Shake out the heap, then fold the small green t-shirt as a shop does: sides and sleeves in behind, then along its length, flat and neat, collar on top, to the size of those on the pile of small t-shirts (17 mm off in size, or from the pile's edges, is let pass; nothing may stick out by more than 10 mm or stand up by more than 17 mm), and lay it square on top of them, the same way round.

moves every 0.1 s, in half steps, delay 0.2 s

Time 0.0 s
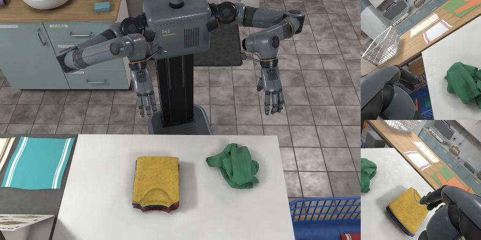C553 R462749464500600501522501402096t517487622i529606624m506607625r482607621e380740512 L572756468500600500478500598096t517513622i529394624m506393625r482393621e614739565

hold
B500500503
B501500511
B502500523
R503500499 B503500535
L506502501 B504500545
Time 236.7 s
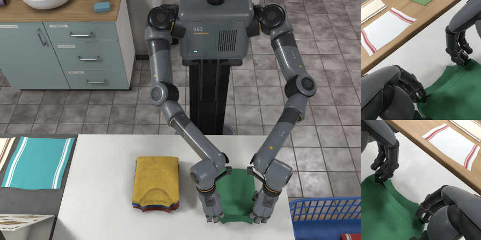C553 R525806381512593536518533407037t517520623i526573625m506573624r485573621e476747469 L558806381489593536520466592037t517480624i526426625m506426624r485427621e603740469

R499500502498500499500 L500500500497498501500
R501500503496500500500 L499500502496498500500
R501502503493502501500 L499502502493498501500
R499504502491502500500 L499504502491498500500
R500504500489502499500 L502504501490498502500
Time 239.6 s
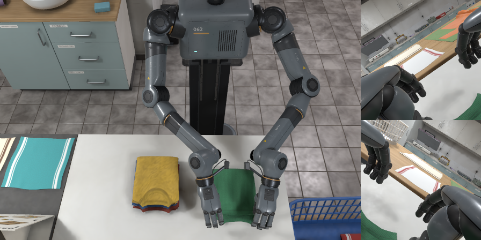C553 R524802370517596478509476403037t517520623i526573625m506573624r485573621e466762481 L558802370483596478511524597037t517480624i526426625m506427624r485427621e614753482

hold
L500498500
hold
hold
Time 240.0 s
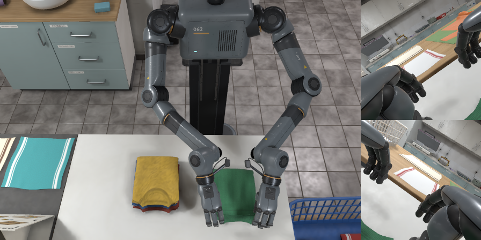C553 R524799370517596478509476403037t517520623i526573625m506573624r485573621e466762480 L558799369483596478511524597037t517480624i526426625m506427624r485427621e614751481

hold
R496496503501498503500e488496496 L501494507501504498500
R494492508503494504500e481494497 L500488513502508496500e520484501
R490488510503492504500 L499484520503510495500e524478502
R489486512504490505500 L500480525503514495500
R488486514506488506500 L500478530506516494500
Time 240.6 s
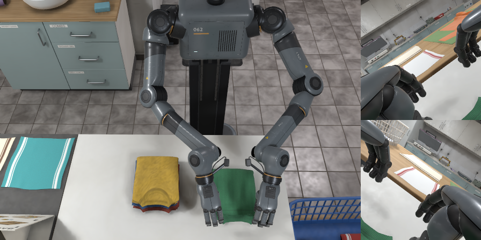C553 R524798371516597479511477403037t517520623i526573625m506573624r485573621e464761480 L558798371484597480514523596037t517480624i526426625m506427624r485427621e616750481

R487482516507488508500 L499474531506518494500
R484480517507486508500 L499472536506520492500
R482480517509482509500 L497470539507524490500
R481478519510482510500 L496470541507524490500
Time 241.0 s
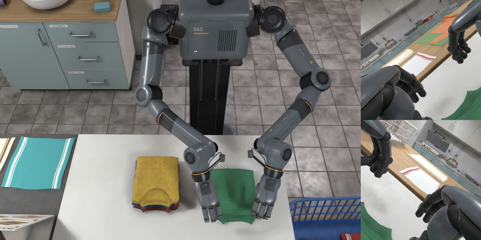C553 R521795374513598484520481404037t517520623i526573625m506573624r485573621e459760479 L558793377486598484526519595037t517480624i526426625m506427624r485427621e622745482

R482478520509482509500 L498472542509524491500
R482480520509482509500 L499474540510526490500
R483482518511482508500 L498476538508526489500
R483482516511482508500 L496478537507526490500
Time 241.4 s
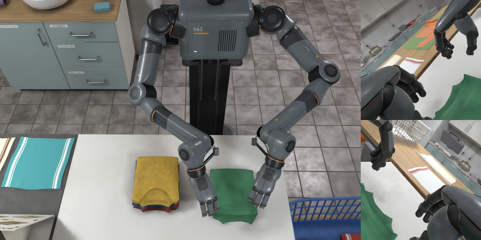C553 R517791378507599491534489407037t517520623i526573625m506573624r485573621e453756478 L558787386491599491544512589037t517480624i526426625m506427624r485427621e629737483

R483482516509482509500 L496482537509524491500
R484486517506480510500 L496484537509524491500
R484486517504480509500 L496486537507526490500e506470494
R485486515505480507500 L496486534507526490500
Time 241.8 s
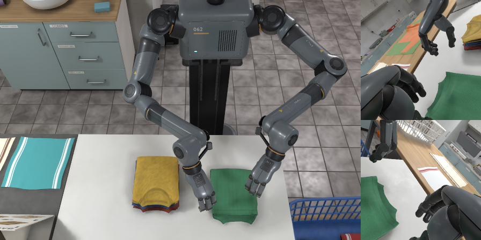C553 R513787382501600498547498412037t517520623i526573625m506573624r485573621e449752477 L558782395498600498561503579037t517480624i526426625m506427624r485427621e632730483

R485486515504480509500 L496488534507526490500
R487486516502480508500 L494490533507526490500
R485488515502480508500 L492490532507524490500
R487488516502478508500 L490490531506524489500
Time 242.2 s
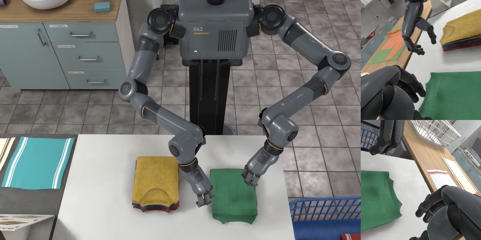C553 R510784385495600501560504420037t517520623i526573625m506573624r485573621e445749476 L557780402505600502575494566037t517480624i526426625m506427624r485427621e633725483

R487490516502478508500 L490492531506526489500
R488490514503480506500 L490492531507526490500
R489490512503482506500 L489492528506524492500
R490492510503482506500 L491496525506522492500
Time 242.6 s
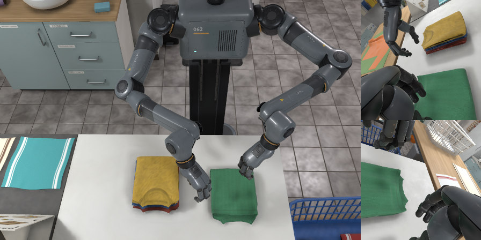C553 R506781389488599500572509431037t517520623i526573625m506573624r485573621e442747476 L556778409514599505586486550037t517480624i526426625m506427624r485427621e633723482

R490494510503484506500 L491498520506520492500
R492496507502486505500 L493498517506516494500
R494496506502488505500 L493498517503514495500
R494496506502492505500 L493498512503512495500
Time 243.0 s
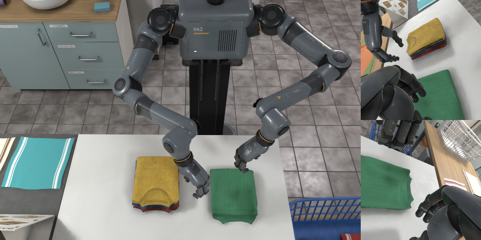C553 R504780391483599501580514441037t517520623i526573625m506573624r485573621e441744475 L554777415521598506592478533037t517480624i526426625m506427624r485427621e631721480

R497496505501494503500 L495500509502508496500
L497500505501504498500
R499500502500498500500
hold
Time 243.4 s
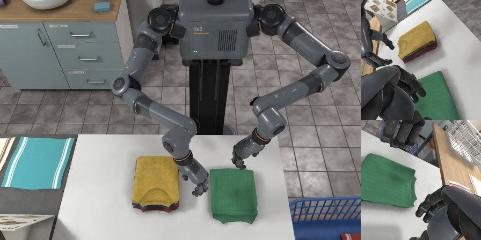C553 R503779393480598500583517447037t517520623i526573625m506573624r485573621e440743475 L553776418525597506593474525037t517480624i526426625m506427624r485427621e630721478

R500500500
hold
R500510500e496504498 L500510500e500506500
R500526500e496520498 L500526500e500522500
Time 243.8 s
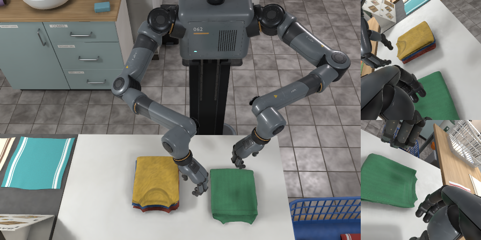C553 R503779393480598500584517448037t517520623i526573625m506573624r485573621e440743475 L553776418525597506594474524037t517480624i526426625m506427624r485427621e630721478

R500540500e500536500 L500540500e500538500
R500546500e502542501 L500546500e500542500
R500544500e500540500 L500544500e500540500
R500534500e499538497 L500534500e500536500
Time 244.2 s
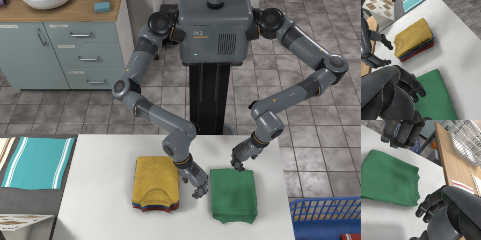C553 R503786393480598500584517448037t517520623i526573625m506573624r485573621e440747475 L553783418525597506594474524037t517480624i526426625m506427624r485427621e630725478

R500516500e499524497 L500516500e500524500
hold
hold
hold
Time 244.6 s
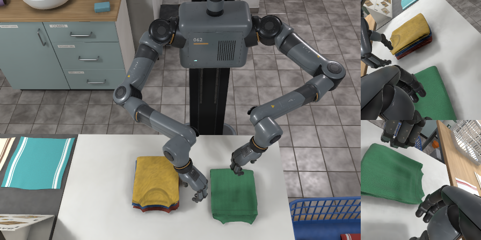C553 R503792392480598500584517448037t517520623i526573625m506573624r485573621e440755474 L553789418525597506594474524037t517480624i526426625m506427624r485427621e630733478

hold
R503502499501498498500t500501500i500497500m500499500r500498500 L496504500500502500500t500498500i500501500m500501500r500502500
R508504498500494496500t500505500i500495500m500496500r500496500 L488506501502504501500t500495500i500505500m500505500r500504500
R511506497498490492500 L481508501502504501500
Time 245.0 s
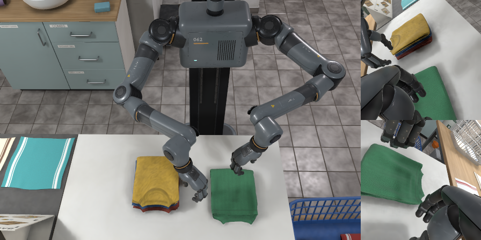C553 R503791392480598500584517448037t517520623i526573625m506573624r485573621e440755474 L553789418525597506594474524037t517480624i526426625m506427624r485427621e630733478

R514508496498488490500i500497499m500499500 L477510501499506502500t500496500i500502500m500501500
R516512495498486487500t501514497i499491498m500497499r500499500 L471512503499508502500t501485496i499508498m500504499
R518512492496484486500t500502499i500498499m500499500 L470514502499508502500t500497500i500502500m500501500
R520514492497482485500t501510498i500495499m500497500 L468516501499508502500t501490497i499507498m500504499
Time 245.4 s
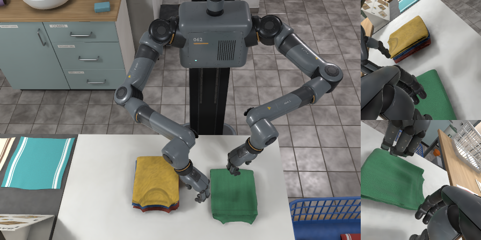C553 R506793391486599497589511455028t517525623i525568624m506570624r485569621e440756474 L548791418524597505595475520028t517475624i526431625m506430624r485431621e628734476

R520512492499482486500t499493502i500505501m500500501 L468516501499508502500t499507502i500497501m500499501
R520512492499482486500 L467516503501508503500i500497501
R521512491497482485500 L467514503500508504500t499508502
R521512491497482485500t500497500 L467514503498508504500
